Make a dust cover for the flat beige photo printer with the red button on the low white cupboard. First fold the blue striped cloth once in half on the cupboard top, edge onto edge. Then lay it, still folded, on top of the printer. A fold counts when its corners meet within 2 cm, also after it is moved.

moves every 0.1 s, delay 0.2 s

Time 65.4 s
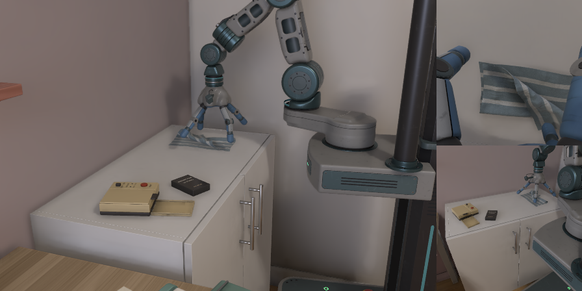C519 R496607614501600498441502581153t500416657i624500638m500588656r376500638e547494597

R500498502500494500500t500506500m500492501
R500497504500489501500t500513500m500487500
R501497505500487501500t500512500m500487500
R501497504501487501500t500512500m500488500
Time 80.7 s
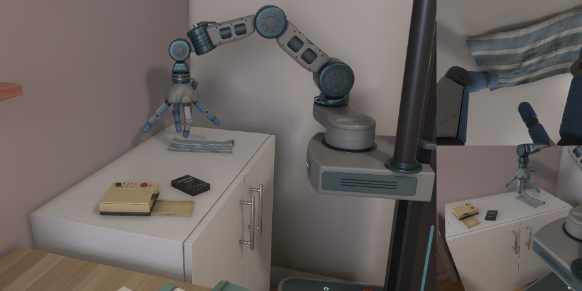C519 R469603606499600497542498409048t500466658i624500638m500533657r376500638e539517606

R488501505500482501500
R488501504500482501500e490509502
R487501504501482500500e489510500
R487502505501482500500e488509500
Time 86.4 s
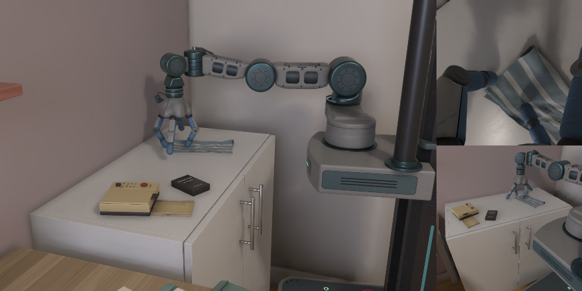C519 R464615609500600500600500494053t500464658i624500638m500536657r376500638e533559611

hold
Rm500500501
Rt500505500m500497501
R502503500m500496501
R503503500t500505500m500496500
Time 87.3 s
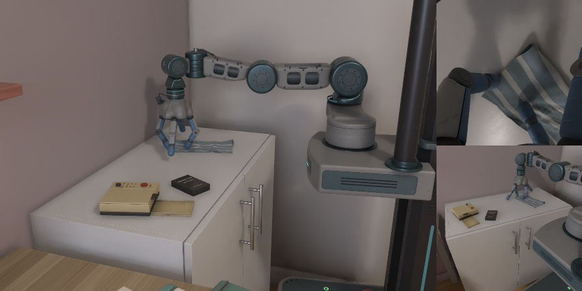C519 R465615608500600500600500494041t500470658i624500638m500531657r376500638e534559611

R504503500t500505500m500497501
R504503500t500505500m500497501
R504503500t500505500m500497501
R504503500t500505500m500497501
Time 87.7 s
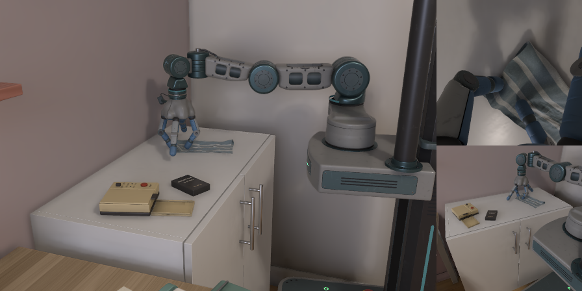C519 R466615608500600500600500494030t500476658i624500638m500526657r376500638e536560611

R504503500t500505500m500497501
R504503500t500505500m500496501
R504503500t500505500m500496501
R504503500t500505500m500496501
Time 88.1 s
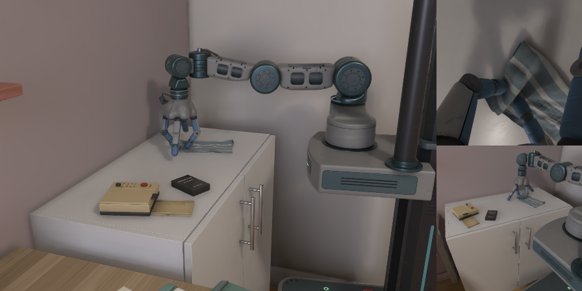C519 R468615608500600500600500494019t500482658i624500638m500520657r376500638e537560611

R503503500t500505500m500496501
R503503500t500505500m500496501
Rt500505500m500496501
R502503500t500505500m500496501
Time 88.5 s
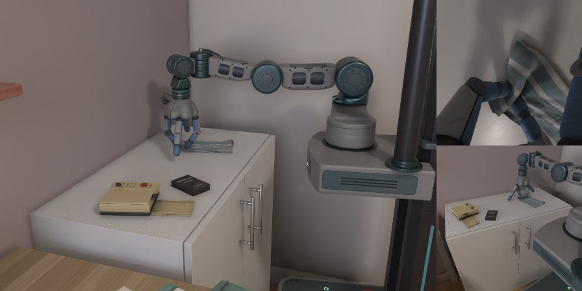C519 R469615608500600500600500494006t500489658i624500638m500514657r376500638e538560611

R502503500t500505500m500496501
R503503500t500506499m500500499
R503504500t500506497m500494497
Rt500511494i497500502m500486493r504500504
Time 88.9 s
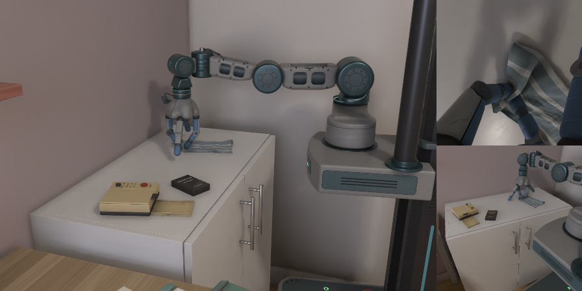C519 R470615608500600500600501494000t500491659i624500638m500511658r376500638e539559611

R502503500t500514492i494500505m500479489r507500506
R502500500t500515491i493500506m500478488
R502495500i493500505r507500505
R503489500i493500505r507500505
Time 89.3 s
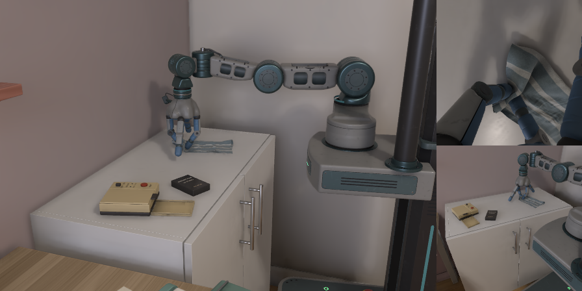C519 R470615608500600500600500494000t500492659i620500641m500511658r381500642e539559611

R504482499i493500505r507500505
R505479499i493500505r507500505
R505477500i493500505r507500505
R505478500i493500504r507500504
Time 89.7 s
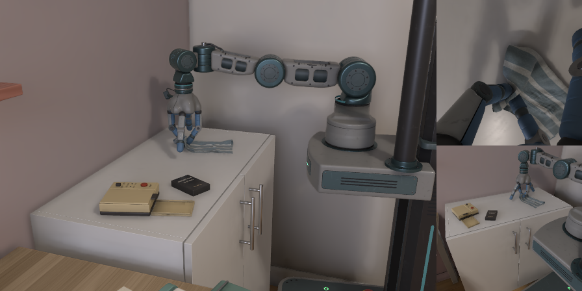C519 R472610608500600500600500494000t500492659i612500648m500511658r389500648e540555611

R504486500i493500504r507500504
R502495500i493500504r506500503
Ri493500503r506500503
Rr505500502
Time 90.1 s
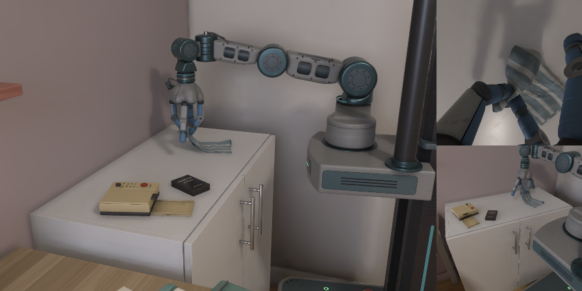C519 R473603608500600500600500494000t500492659i605500652m500511658r396500653e542547611

Ri497500501
Rr502500501
R501497500
R507488500
R515478501
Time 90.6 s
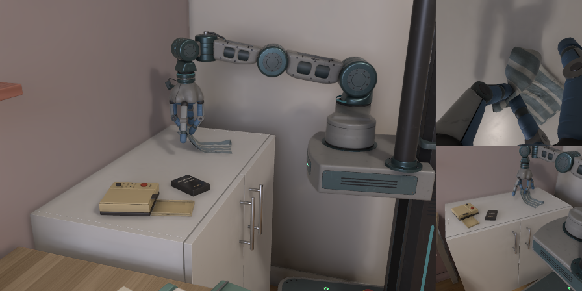C519 R473602608500600500600500494000t500492659i598500655m500511658r402500656e542546611

R522468500
R525462499
R526458497
R526457494
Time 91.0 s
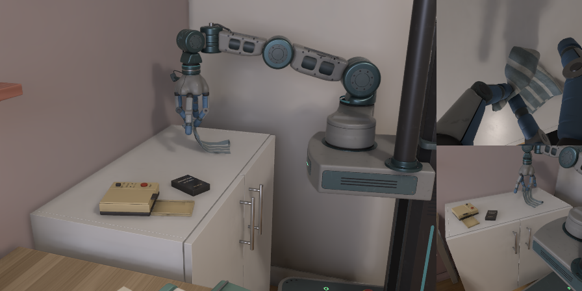C519 R479594608500600500600500494000t500492659i598500655m500511658r403500656e548538610

R525457490
R522459484
R518466473e519463487
R513475462e514472483
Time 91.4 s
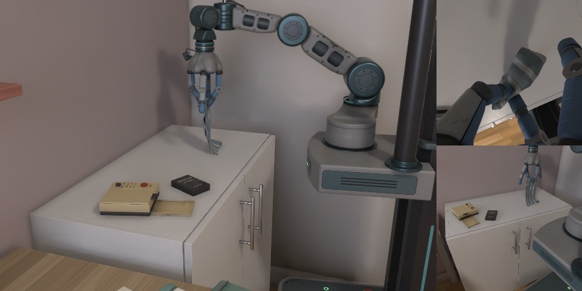C519 R490576606499600500600501494000t500492659i598500655m500511658r403500656e558520608

R507484454
R501490451
R497494450
R496495449
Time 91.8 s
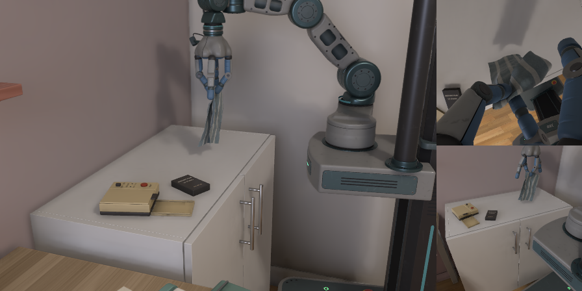C519 R496564591500600500600500494000t500492659i598500655m500511658r403500656e564509602

R496497449
R496498449
R497498449
R498499449
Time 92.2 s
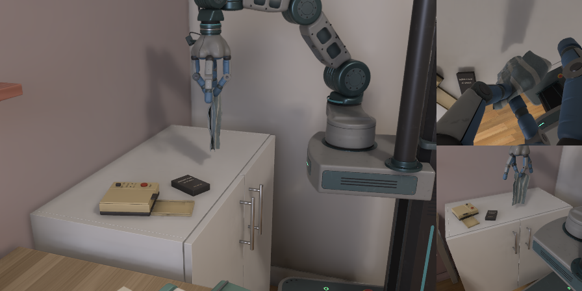C519 R494562569500600500600500493000t500492659i598500655m500511658r403500656e559506595

R498500449
R498501449
R499502449
R499503449
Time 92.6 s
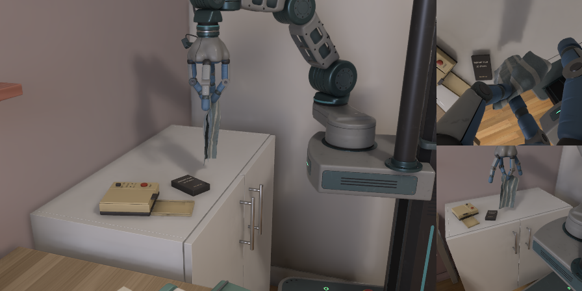C519 R493562548500600500600500494000t500492659i598500655m500511658r403500656e552506586

R499504449
R498505450
R499505451
R499505454
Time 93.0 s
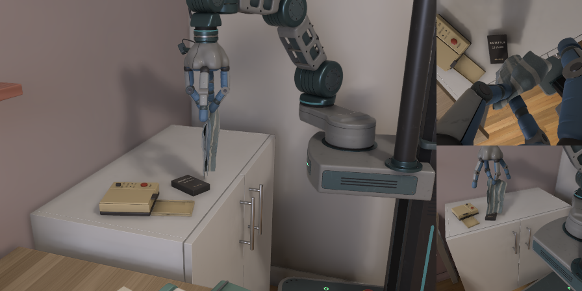C519 R493563526500600500600500494000t500492659i598500655m500511658r403500656e544507574

R499505461
R499505469
R500504476
R500503483499499500500
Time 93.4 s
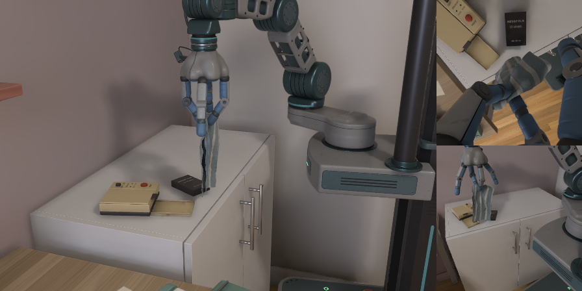C519 R492565506500600501600500494000t500492659i598500655m500511658r403500656e537509561

R500502491
hold
hold
hold
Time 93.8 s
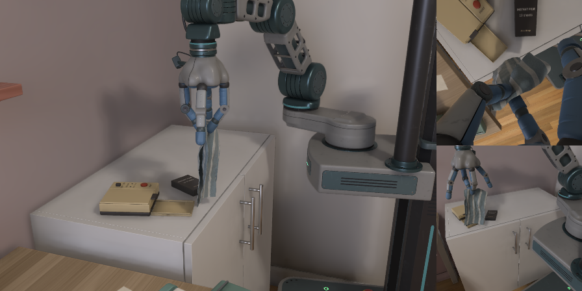C519 R492567499501600500600499494000t500492659i598500655m500511658r403500656e535509556

hold
hold
hold
hold
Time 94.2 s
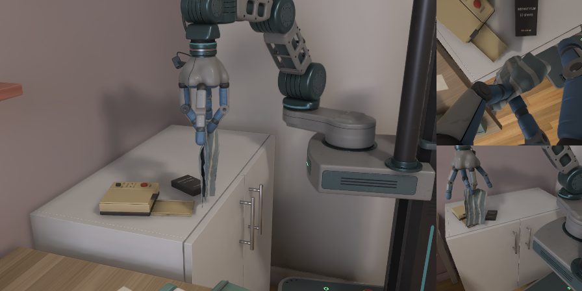C519 R492567499500600500600500494000t500492659i598500655m500511658r403500656e535509556

hold
hold
hold
hold
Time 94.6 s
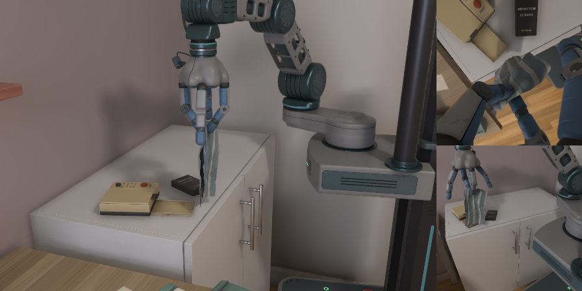C519 R492567499500600500600500494000t500492659i598500655m500511658r403500656e535509556

hold
hold
hold
hold
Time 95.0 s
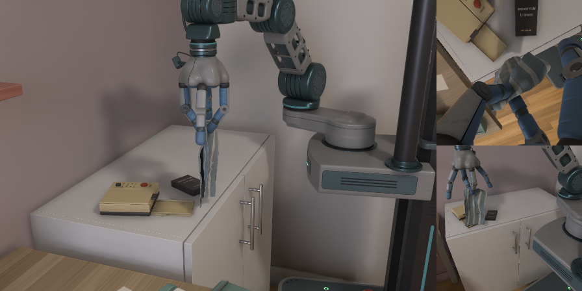C519 R492567499500600500600500494000t500492659i598500655m500511658r403500656e535509556

hold
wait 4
R492505500500500501500
R483511500
R475517501500501501500
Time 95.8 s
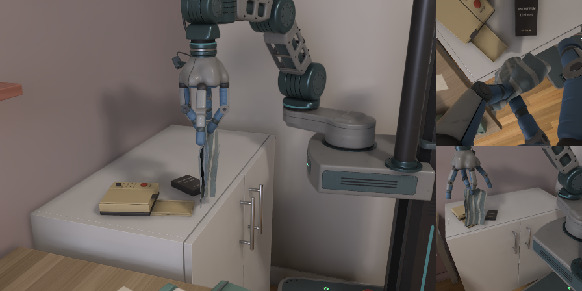C519 R492567499500600500600500495000t500492659i598500655m500511658r403500656e535509556

R471520500
R467521500500500502500
R465520500
R463518501499500502500
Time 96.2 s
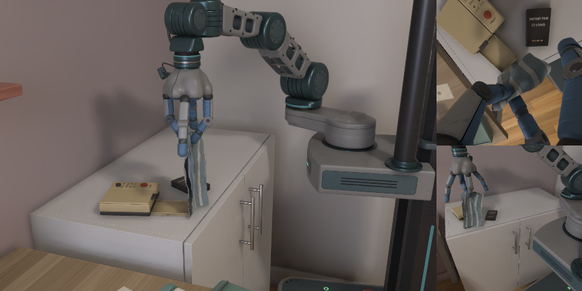C519 R481574499499600500600501494000t500492659i598500655m500511658r403500656e529519553

R462515501499500502500
R461512501499500503500
R460510500
R460509501500500502500
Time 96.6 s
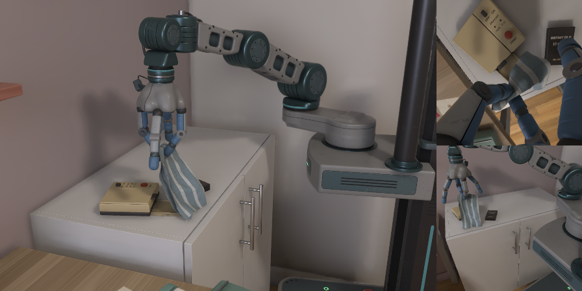C519 R467581499497600499600503494000t500492659i598500655m500511658r403500656e518530550

R460510501500500502500
R462513501500500503500
R464518502
R469524502
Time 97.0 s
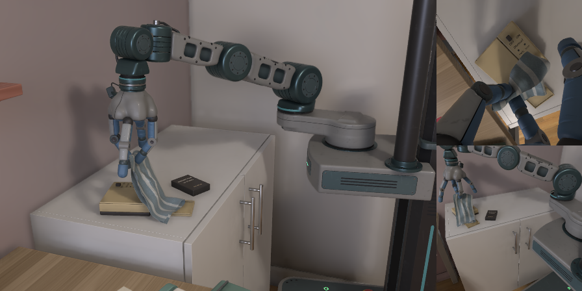C519 R448586499494600499600506494000t500492659i598500655m500511658r403500656e506537545

R474528501
R481527500e486525493
R486523501e489521495
R491519501e494519497
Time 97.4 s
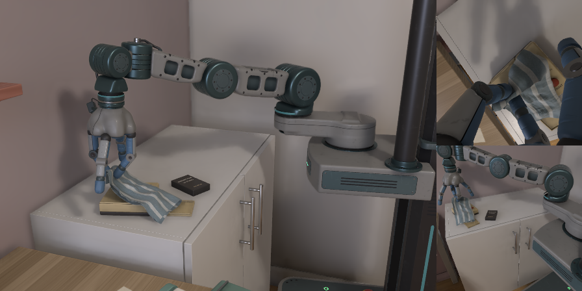C519 R435597500493600499600507494000t500492659i598500655m500511658r403500656e497547540

R494515500e494515500
R497507500
R499502500
R500501500
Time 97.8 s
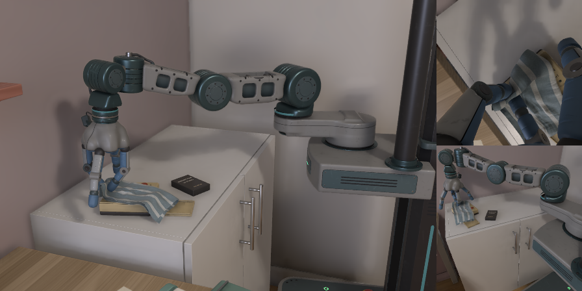C519 R432604500493600499600507494000t500492659i598500655m500511658r403500656e494555539

hold
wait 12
R506492500500499500500
R513484500500498499500
R519477502500497499500
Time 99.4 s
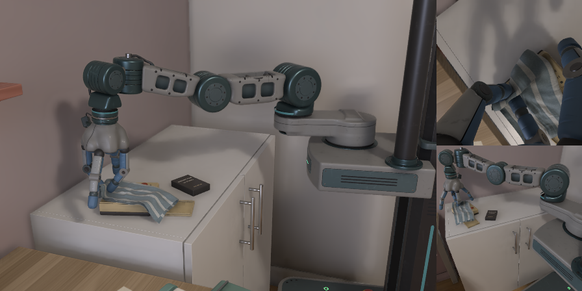C519 R432604500493600499600507494000t500492659i598500655m500511658r403500656e493556538

R523475502500497498500
R526473502500497497500
R529472503500496497500
R531473504501496497500
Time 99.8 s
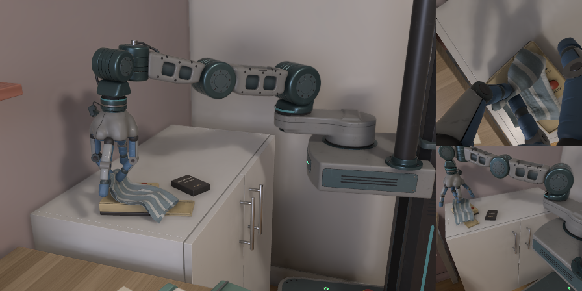C519 R438597500493600499600507497000t500492659i598500655m500511658r403500656e497546542

R532476507501496497500
R530482510501496497500
R526488513500496497500
R520494514
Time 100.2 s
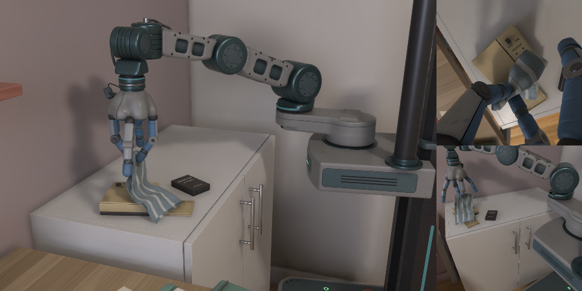C519 R452585502497600500600503504000t500492659i598500655m500511658r403500656e504531547

R515497512500498498500
R509499508
hold
hold
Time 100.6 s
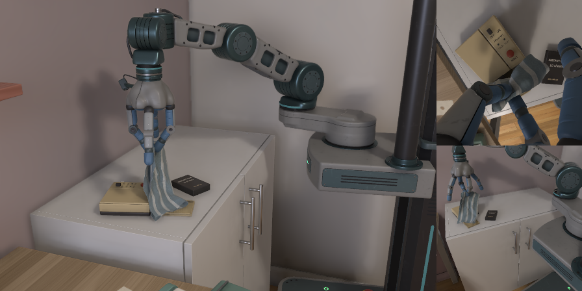C519 R461581507499600499600501508000t500492659i598500655m500511658r403500656e510526554

hold
hold
hold
R503492500
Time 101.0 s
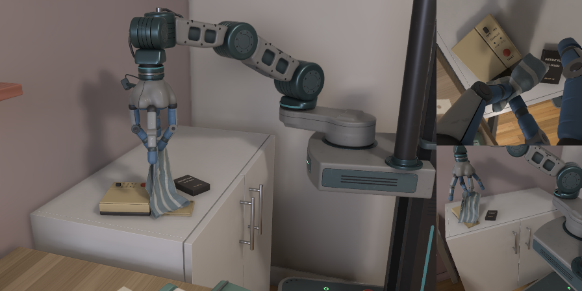C519 R462581508500600500600500508000t500492659i598500655m500511658r403500656e510525555

R507482499
R512475497500499500500
R518473496
R524474496501499500500
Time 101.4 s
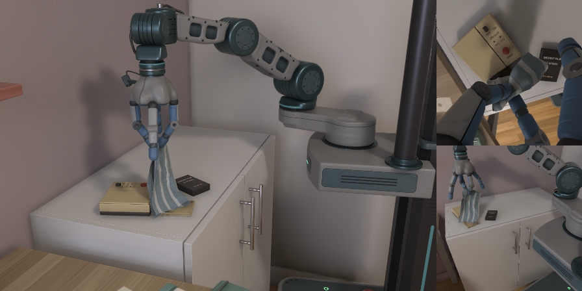C519 R463578508500600499600500508000t500492659i598500655m500511658r403500656e512521555

R531477496
R535484496500499499500
R537491497500499499500
R534498498
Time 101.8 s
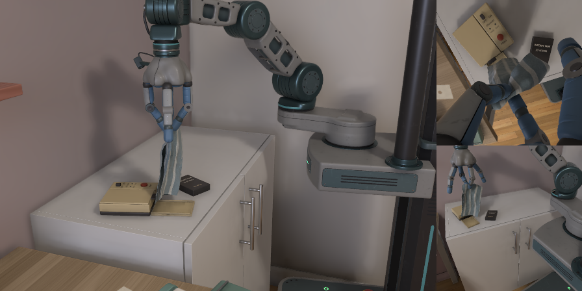C519 R473567506499600500600501510000t500492659i598500655m500511658r403500656e519511555

R530503498500499499500
R524506498
R518507499
R510504500
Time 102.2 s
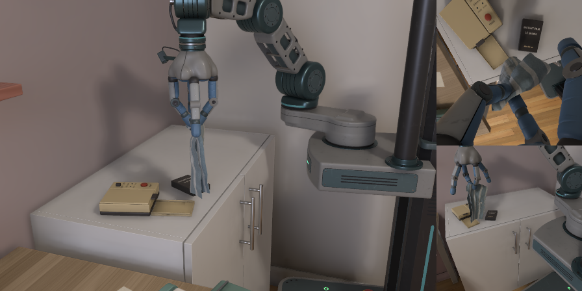C519 R487565505500600500599500511000t500492659i598500655m500511658r403500656e527509558

R503502500
hold
hold
hold
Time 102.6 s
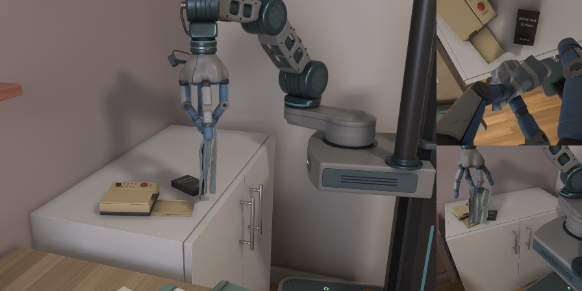C519 R492566504500600500599500511000t500492659i598500655m500511658r403500656e529510559

hold
hold
hold
hold
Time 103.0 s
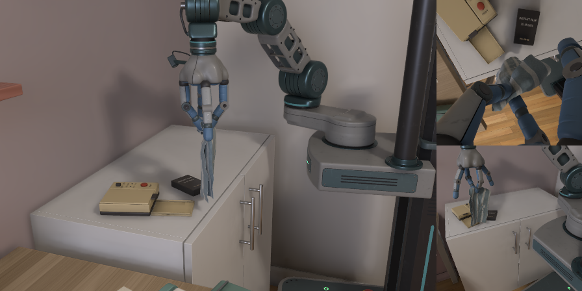C519 R492567504501600500599499511000t500492659i598500655m500511658r403500656e529510559

hold
hold
hold
hold
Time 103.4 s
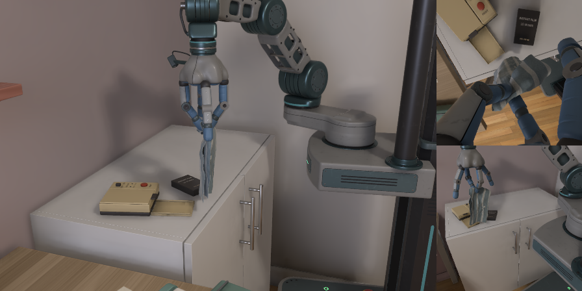C519 R492567504501600500599499511000t500492659i598500655m500511658r403500656e529510559

hold
hold
hold
hold
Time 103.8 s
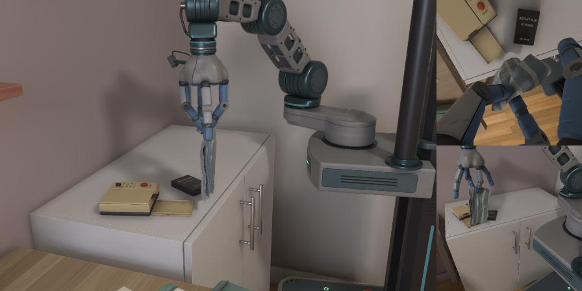C519 R492567504501600500599499511000t500492659i598500655m500511658r403500656e529510559

hold
hold
hold
hold
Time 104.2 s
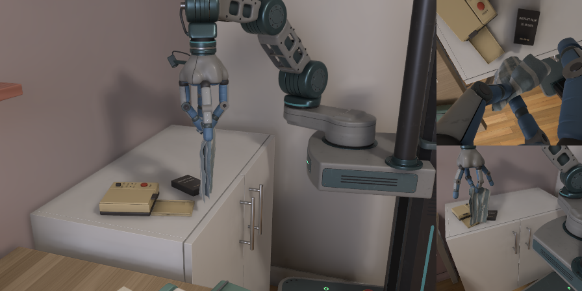C519 R492567504501600500599499511000t500492659i598500655m500511658r403500656e529510559

hold
R493506500
R485512500
R476517500500501500500
R472519500500502501500
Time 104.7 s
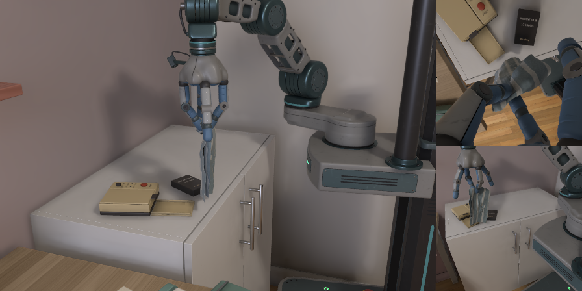C519 R492567504500600500599500511000t500492659i598500655m500511658r403500656e528511559

R468520501
R465520502500502500500
R463518502
R462515501500502501500
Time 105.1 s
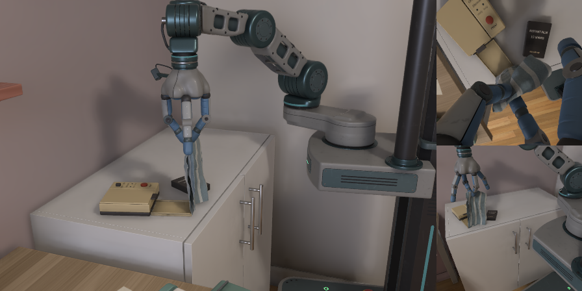C519 R479575504500600500600500509000t500492659i598500655m500511658r403500656e521519556

R461512500
R461510500499502501500
R461510498
R461511497500502501500
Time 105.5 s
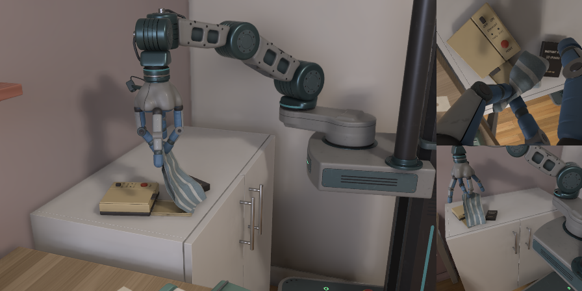C519 R463582505501600500600499507000t500492659i598500655m500511658r403500656e510525552

R462514493
R465518491500502501500
R470523492
R474526494
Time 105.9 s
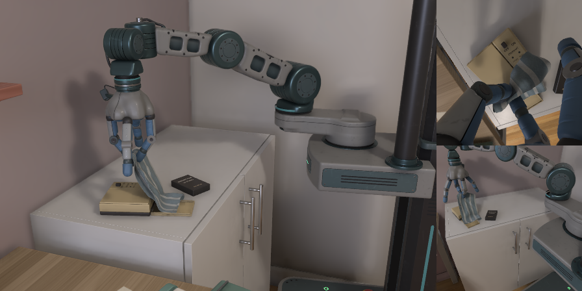C519 R447588504501600500600499504000t500492659i598500655m500511658r403500656e500530545

R479525496
R485522497
R490518498
R493514499
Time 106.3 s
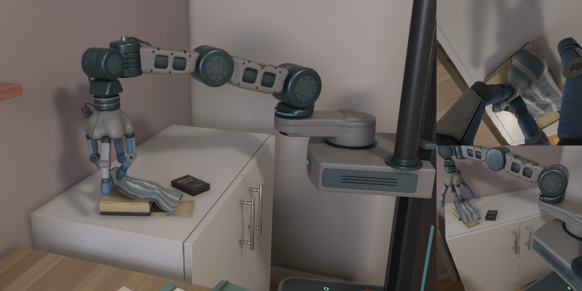C519 R436598501501600500600499503000t500492659i598500655m500511658r403500656e494540538

R496508499
hold
hold
hold
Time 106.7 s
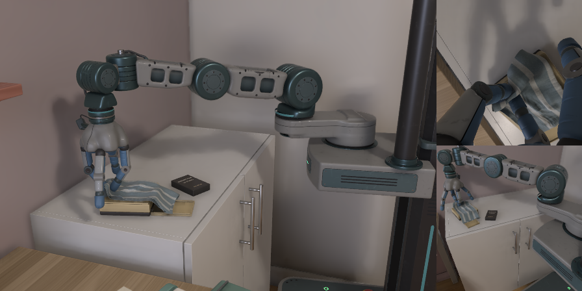C519 R433604501501600500600499503000t500492659i598500655m500511658r403500656e493547536

R495499500m500479488
R491497501t500508494i507500497m500487492r493500496
R494492500t500494498i514500492m500502497r485500491
R498486500t500487499i519500488m500513499r476500484
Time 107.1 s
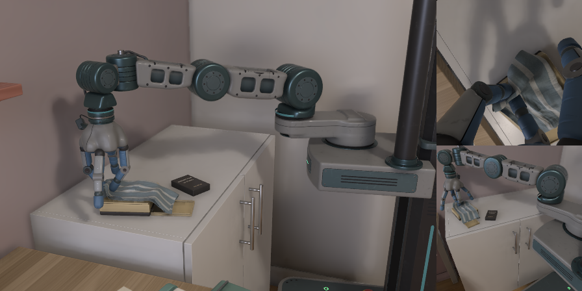C519 R432604501500600500600500503000t500492659i598500655m500511658r403500656e492547536

R500481501t500484500m500516501r481500487
R500476500i511500492m500513501r487500490
R502470499500502500500t500495500i508500494m500505500
R506464501501503500500i506500495m500501500e516471486
